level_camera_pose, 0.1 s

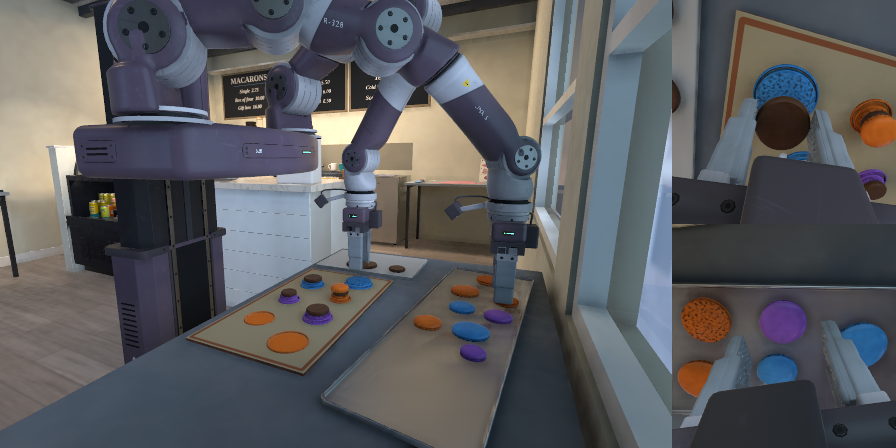R 286 223 581, 1 100 0, -37 1 -93, 59. L 51 224 759, -1 100 0, -37 0 -93, 44. Base. Camera 285, 0 18 98, 100 0 0
R572556395501600500463501407059 L513556440499600500463500407044 B500500500

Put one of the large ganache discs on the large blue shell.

R571555396501600500463501407059 L512556440500600500463500407043
